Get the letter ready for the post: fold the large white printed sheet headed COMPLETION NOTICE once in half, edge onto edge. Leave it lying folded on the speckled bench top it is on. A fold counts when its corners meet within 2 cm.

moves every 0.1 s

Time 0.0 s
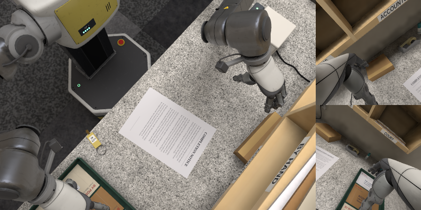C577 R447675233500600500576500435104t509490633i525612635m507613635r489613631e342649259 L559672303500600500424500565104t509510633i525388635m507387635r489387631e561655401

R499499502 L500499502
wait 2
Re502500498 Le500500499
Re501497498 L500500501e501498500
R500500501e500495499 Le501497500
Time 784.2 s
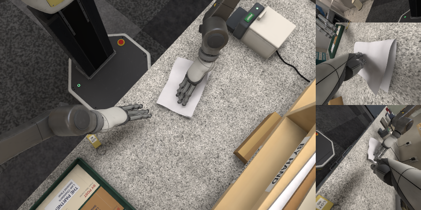C577 R460707281502594466578520560038t530605601i529655604m505662614r481657605e388595244 L535728330544588484577471556039t530395601i529345605m504335610r481344605e562611402

L499499513500504500500
L498499513500505500500
L498500512500505500500
L499500512500505500500
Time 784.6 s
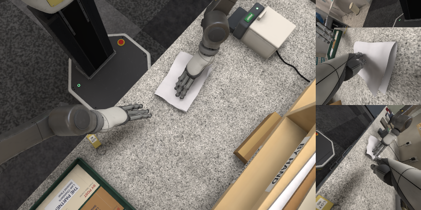C577 R460707281502594466578520560038t530605601i529655604m505662614r481657605e388595244 L535728334543588481581471551039t530395601i529345605m504335610r481344605e563611406

L498500513500505500500
L498499513500505500500
L498499513500504500500
L498499512500504500500
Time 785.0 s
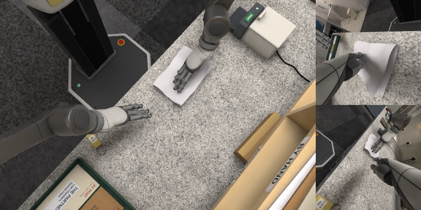C577 R460707281502594466578520560038t530605601i529655604m505662614r481657605e388595244 L534728339542588478584471545039t530395601i529345605m504335610r481344605e564610410

L498500512500505500500
L498500512501505500500
L498500513501505500500
L497499513500505500500
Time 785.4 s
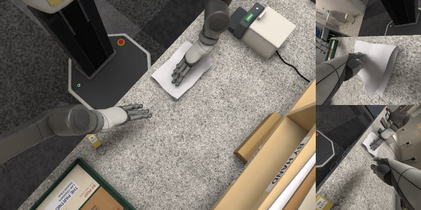C577 R460707281502594466578520560038t530605601i529655604m505662614r481657605e388595244 L533728344540588476588471539039t530395601i529345605m504335610r481344605e564609412

L498499512500505500500
L498500512500504500500
L498500512500505500500
L497500513500505500500
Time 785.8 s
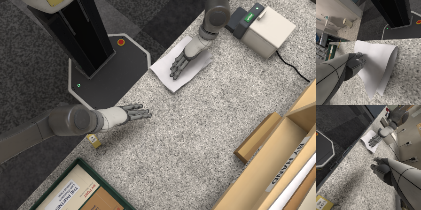C577 R460707281502594466578520560038t530605601i529655604m505662614r481657605e388595244 L532728349538588473590471532039t530395601i529345605m504335610r481344605e565609416

L497499512500505500500
L497499511500504500500
L498499507
L499500503500501500500
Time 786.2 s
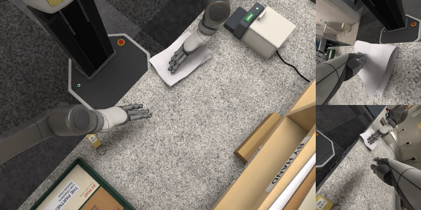C577 R460707281502594466578520560038t530605601i529655604m505662614r481657605e388595244 L531728353536588470592472528039t530395601i529345605m504335610r481344605e565608419

hold
hold
hold
R505498509499493500500
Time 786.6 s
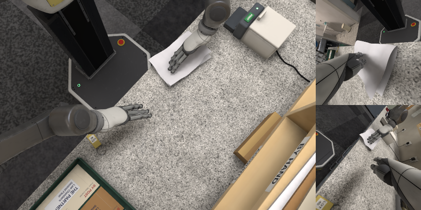C577 R460707281503594466577520560038t530605601i529655604m505662614r481657605e388595244 L531728353536588470592472527039t530395601i529345605m504335610r481344605e565608419

R511498518499485499500
R513498523498482498500
R512498523498481498500
R511499524499481498500
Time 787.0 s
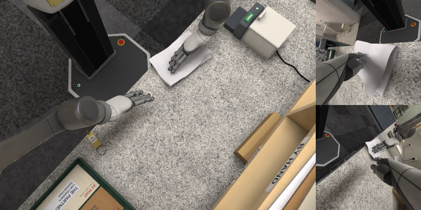C577 R466706289513593465562520576038t530605601i529655604m505662614r481657605e397595244 L531728353536588470592472527039t530395601i529345605m504335610r481344605e565608419

R510499524499482499500
R510499525499483499500
R510500526499485499500
R510502530500491499500e532506505
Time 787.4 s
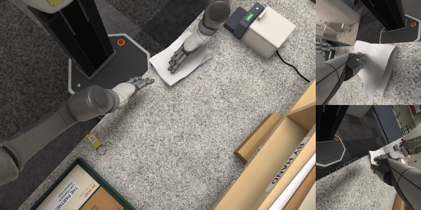C577 R471707301523592468540521589038t530605601i529655604m505662614r481657605e409594245 L531728353536588470592472527039t530395601i529345605m504335610r481344605e565608419

R509504535
R506507539
R504509541
R503511540 L499499501
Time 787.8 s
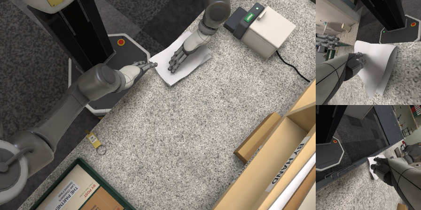C577 R474710317523592469539521590038t530605601i529655604m505662614r481657605e423602248 L531728353536588470592472527039t530395601i529345605m504335610r481344605e565608419

R502512536
R501513526
R500513516
R499513509
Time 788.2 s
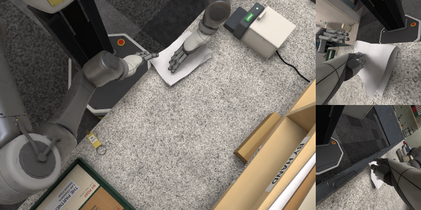C577 R475716327524592469539521590038t530605601i529655604m505662614r481657605e433613251 L531728353536588470592472527039t530395601i529345605m504335610r481344605e565608419

R499513505
R499514502
R499514501e502511502
R499514501
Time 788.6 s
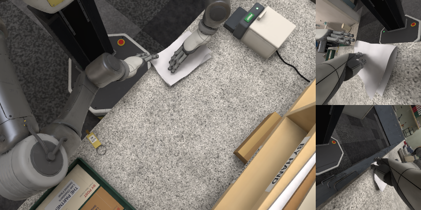C577 R475722327524592469539520590038t530605601i529655604m505662614r481657605e434619252 L531728353536588470592472527039t530395601i529345605m504335610r481344605e565608419

R499512501
R499511501
R499509501
R499507501
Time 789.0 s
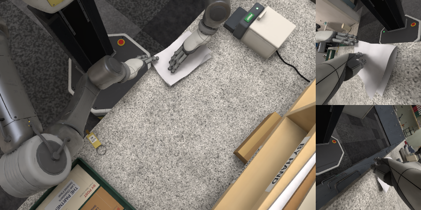C577 R475727328524592469539520590038t530605601i529655604m505662614r481657605e434624253 L531728353536588470592472527039t530395601i529345605m504335610r481344605e565608419

R499507500
R499506500
R499505500
R499505500
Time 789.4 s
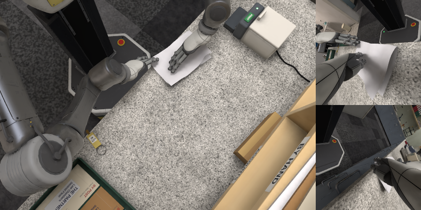C577 R475729328524592469539520590038t530605601i529655604m505662614r481657605e433626253 L531728353536588470592472527039t530395601i529345605m504335610r481344605e565608419

R499505500
R499504501
R499503501
R499503501
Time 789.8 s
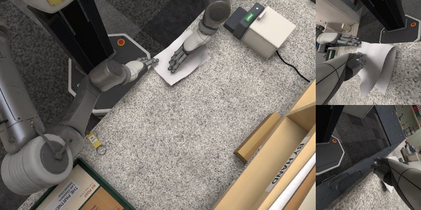C577 R475731328524592469539520590038t530605601i529655604m504663614r481657605e433628253 L531728353536588470592472527039t530395601i529345605m504335610r481344605e565608419

R499503500m500504495
R499503500
R499503500m501504494
Rm501504494 Li500500499
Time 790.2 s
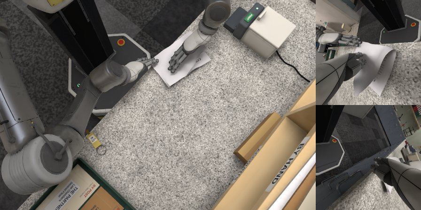C577 R475732328524592469539520590039t530605601i529655604m504665612r481657605e433630253 L531728353536588470592472527039t530395601i529345605m504335610r481344605e565608419

R499502500499500500500
R500502500m501503494
Rm501503493
R499501500m500504492 Li500500501
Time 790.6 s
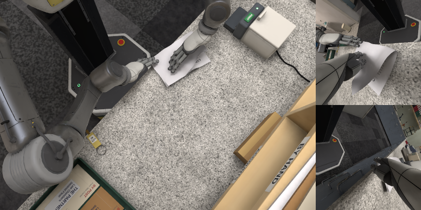C577 R475733328524592469539520590041t530605601i529655604m505668607r481657605e433630253 L531728353536588470592472527039t530395601i529345604m504335610r481344605e565608419

Rm500501496
Rm499498504
R499499501m500499503
Rm500497505
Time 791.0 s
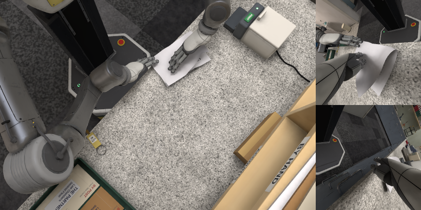C577 R475733328524592469539521590041t530605601i529655604m505668607r481657605e433630254 L531728353536588470592472527039t530395601i529345605m504335610r481344605e565608419

Rm500497504
Rm500497504
Rm500497504
hold
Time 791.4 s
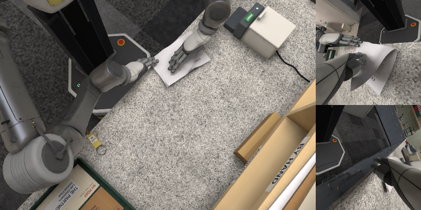C577 R475733328524592469539520590040t530605601i529655604m505667609r481657605e433630253 L531728353536588470592472527039t530395601i529345605m504335610r481344605e565608419

Rm500497504
hold
R499499500m500496504
R499498500
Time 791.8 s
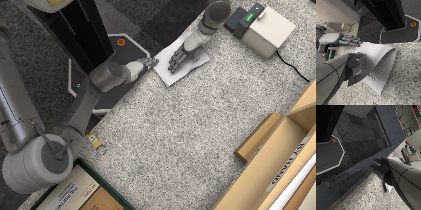C577 R475733328524592469539520590040t530605601i529655604m505665611r481657605e433630253 L531728353536588470592472527039t531395601i529345605m504335610r481344605e565608419

R499497500
R499495500m499498502
R499494500
R499493501m499501499
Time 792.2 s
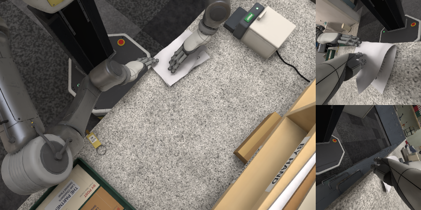C577 R475731328524592469539521590038t530605601i529655604m504663613r481657605e433629253 L531728353536588470592472527039t530395601i529345605m504335610r481344605e565608419

R499492501m500502498
R498491501
R498490500
R497488500
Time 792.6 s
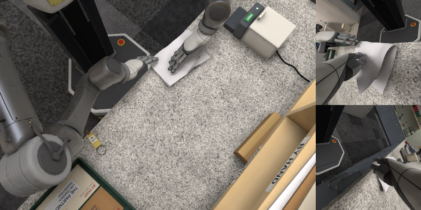C577 R475728328524592469539521590039t530605601i529655604m504665611r481657605e433626253 L531728353536588470592472527039t530395601i529345605m504335610r481344605e565608419

R497487500m500501499e502487499
R497486499e501483497
R496484497
R494483494
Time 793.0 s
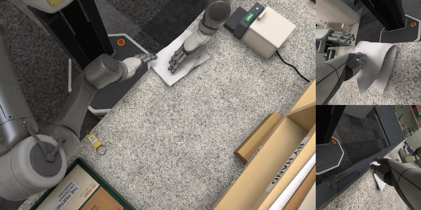C577 R473721327524592469539521590040t530605601i529655604m504666610r481657605e433620252 L531728353536588470592472527039t531395601i529345605m504335610r481344605e565608419

R491483489
R488483483
R484482477
R481482472
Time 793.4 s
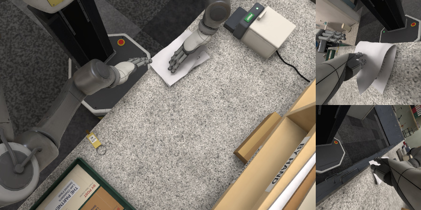C577 R468714319524592469539520590040t530605601i529655604m504666610r481657605e424611248 L531728353536588470592472527039t530395601i529345605m504335610r481344605e565608419

R484485478
R492493490
hold
hold
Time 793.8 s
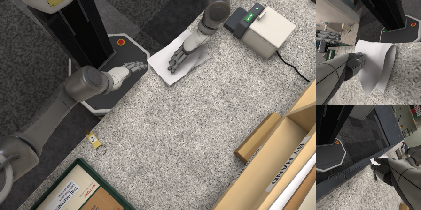C577 R465711314524592469539520590040t530605601i529655604m504666610r481657605e416606245 L531728353536588470592472527039t531395601i529345605m504335610r481344605e565608419

hold
hold
R498499500
hold
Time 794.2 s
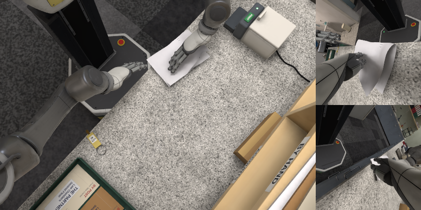C577 R465711314524592469539521590040t530605601i529655604m504666610r481657605e416605245 L531728353536588470592472527039t530395601i529345605m504335610r481344605e565608419

hold
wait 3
L499498501
L499497501
L500496501
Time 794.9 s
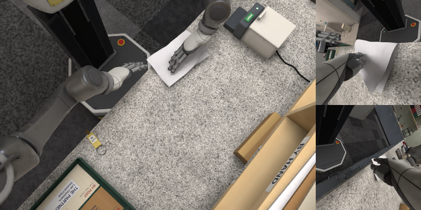C577 R465711314524592469539521590040t530605601i529655604m504666610r481657605e416605245 L531727353536588470592472527039t530395601i529345605m504335610r481344605e565608419

hold
L499497500
L499496500
L499496500
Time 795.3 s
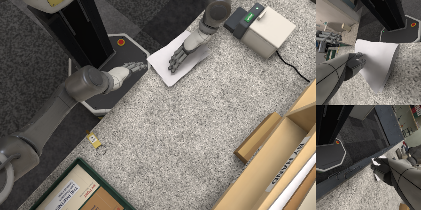C577 R465711314524592469539521590040t530605601i529655604m504666610r481657605e416605245 L531726353536588470592472527039t530395601i529345605m504335610r481344605e565606419

L499496501
L499496501
L499496501
L499496501
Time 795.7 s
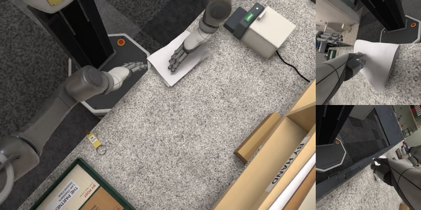C577 R465711314524592469539521590040t530605601i529655604m504666610r481657605e416605245 L531725353536588470592472527039t530395601i529345605m504335610r481344605e565605419

L500496501
L500495500
L499495500
L499495500
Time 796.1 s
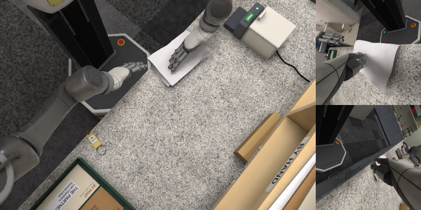C577 R465711314524592469539521590040t530605601i529655604m504666610r481657605e416605245 L531723353536588470592472527039t531395601i529345605m504335610r481344605e565603419

L499495501
L499495501
L499495501
L499494500
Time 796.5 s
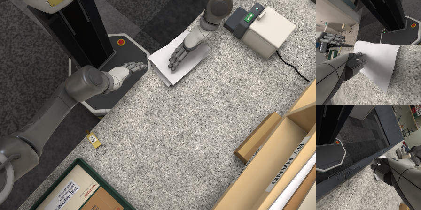C577 R465711314524592469539521590040t530605601i529655604m504666610r481657605e416605245 L531721353536588470592472527039t530395601i529345605m504335610r481344605e565602419

L499493500
L499493501
L500491501
L501489502
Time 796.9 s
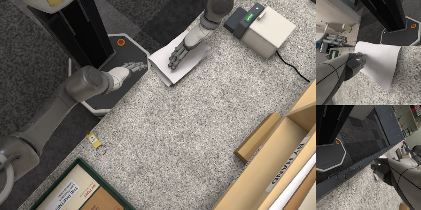C577 R465711314524592469539521590040t530605601i529655604m504666610r481657605e416605245 L531718353536588470592472527039t530395601i529345605m504335610r481344605e565599419

L501487502
L502485502
L503483503
L503482503
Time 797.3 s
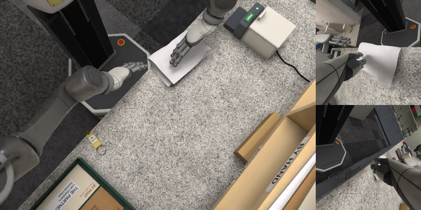C577 R465711314524592469539521590040t530605601i529655604m504666610r481657605e416605245 L532713353536588470592472527039t531395601i529345605m504335610r481344605e564592421

L503481503
L504481503
L502488502
hold
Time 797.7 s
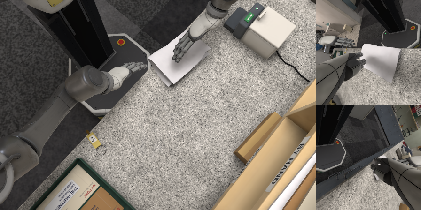C577 R465711314524592469539521590040t530605601i529655604m504666610r481657605e416605245 L534706354536588470592472527039t531395601i529345605m504335610r481344605e562585423

L499499501
hold
hold
hold
hold
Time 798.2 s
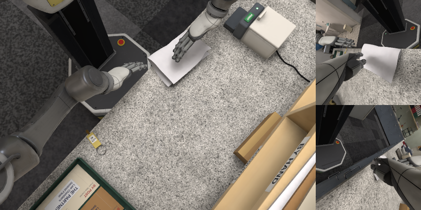C577 R465711314524592469539521590040t530605601i529655604m504666610r481657605e416605245 L534706355536588470592472527039t531395601i529345605m504335610r481344605e562585422

R501500503 L499510498499501499500
R502501505 L498521496499503499500
R503501505500500499500 L498524497499503499500
R503501505 L499520497498503500500
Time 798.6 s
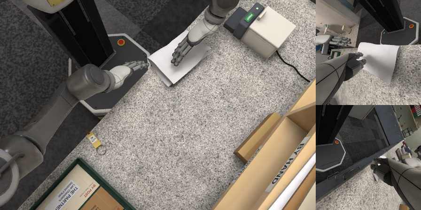C577 R467712315524592469539520590040t530605601i529655604m504666610r481657605e417607246 L534714353536588468593471524039t531395601i529345605m504335610r481344605e564592421

R503501506 L498517499
R503500506 L498514500
R503500506499499499500 L498511500
R503501505e510501503 L498510500
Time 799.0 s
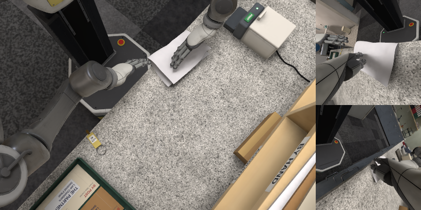C577 R468712318525591468539521590040t530605601i529655604m504666610r481657605e420608246 L533719352535587467593472524039t531395601i529345605m504335610r481344605e565600421

R503501505 L498509501
R503501505 L498508500
R503500505 L497507500
R502500505 L496507501
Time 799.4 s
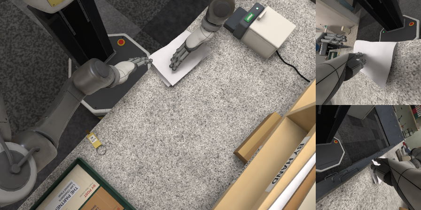C577 R470713320526591468538521590040t530605601i529655604m504666610r481657605e424609248 L532723352535588467593472524039t531395601i529345605m504335610r481344605e565604420

R502501506500500499500 L496506501
R503501506 L496506502
R503501505 L496505501
R503501505 L497504501
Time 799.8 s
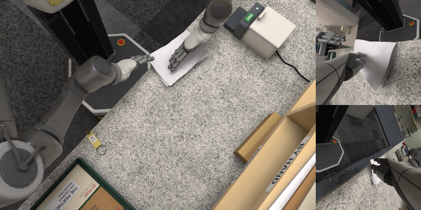C577 R471713322526591468539520590040t530605601i529655604m504666610r481657605e426611248 L531726353535587467593472524039t530395601i529345605m504335610r481344605e565607420

R503501505 L498503500
R503500505499500499500 L498503500
R502500505
R502501506 L499501500
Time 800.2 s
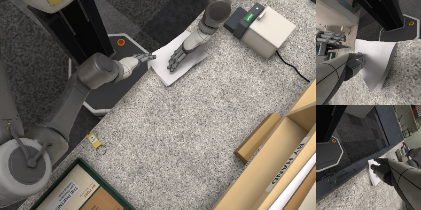C577 R473714324527591467539521590040t530605601i529655604m504666610r481657605e429612249 L531727352535587467593472524039t531395601i529345605m504335610r481344605e565609420

R503501506
R503501506 L500500499
R503500505500499499500 L501499498
R502500505 L501499498
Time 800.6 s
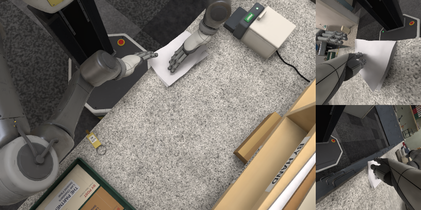C577 R474714326527590467539521590040t530605601i529655604m504666610r481657605e431614251 L531728352535588467593472524039t530395601i529345605m504335610r481344605e565609420

R501500503 L500499499
hold
L499499500
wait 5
R498499500 L498499500
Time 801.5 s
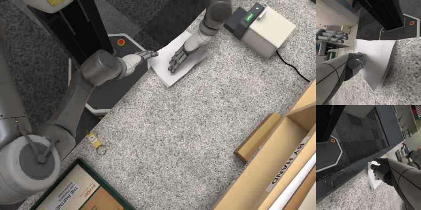C577 R475715326528590467538521590040t530605601i529655604m504666610r481657605e432614251 L532728351535587467593472524039t531395601i529345605m504335610r481344605e565609419

hold
hold
hold
R500507501 L500499500
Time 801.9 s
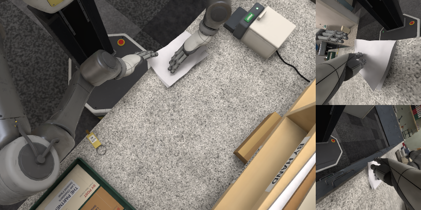C577 R475715326528590467538521590040t530605601i529655604m504666610r481657605e432614251 L531727351535587467593472524039t530395601i529345605m504335610r481344605e565609419

R500515502
R500517503e504517504 L500500499
R499516503e503515503
R499514502e501513502
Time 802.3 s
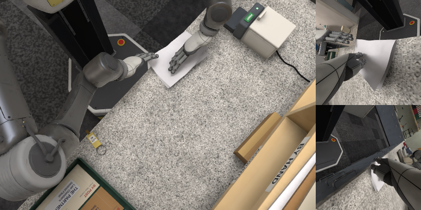C577 R475720327528590467538521590040t530605601i529655604m504666610r481657605e433620252 L532728351535587467593472524039t530395601i529345605m504335610r481344605e565609419

R499512501e500510501 L500499500
R499510501
R499509501
R499508501 L499499500
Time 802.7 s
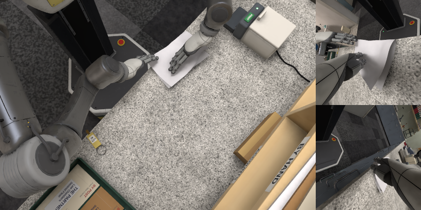C577 R475726327528590467538521590040t530605601i529655604m504666610r481657605e433625252 L532728351535588467593472524039t530395601i529345605m504335610r481344605e565609419

R499507500
R499506500
R499505500
R499505501
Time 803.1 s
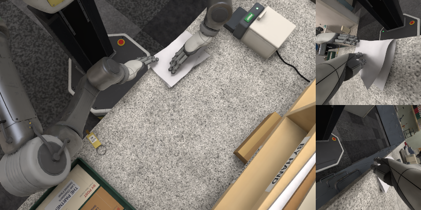C577 R475729327528590468538521590040t530605601i529655604m504666610r481657605e432628253 L532727351535587467593472524039t531395601i529345605m504335610r481344605e565609419

R499505501
R499504500
R499503500
R499503500
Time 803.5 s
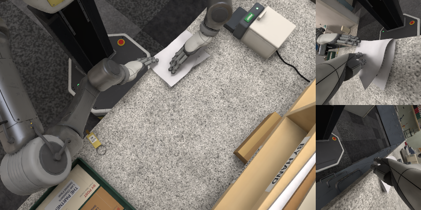C577 R475731327528590467538521590040t530605601i529655604m504666610r481657605e432629253 L532728351535588467593472524039t531395601i529345605m504335610r481344605e565609419

R499503500
R499503500
R499503501
R499503501
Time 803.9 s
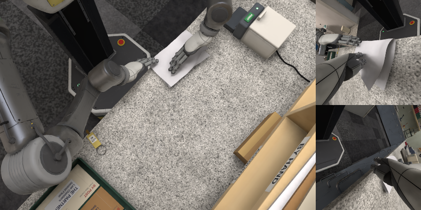C577 R475733327528590468538521590040t530605601i529655604m504666610r481657605e432631253 L532728351535588467593472524039t530395601i529345605m504335610r481344605e565609419

R499502500
R499502500m501499501
hold
R499501500
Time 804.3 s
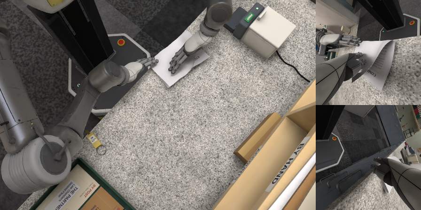C577 R475733327528590468538520590040t530605601i529655604m504667608r481657605e431632253 L532727351535588467593472524039t531395601i529345605m504334610r481344605e565609419

Rm502498503
R499501500m502497503
hold
Rm502496504
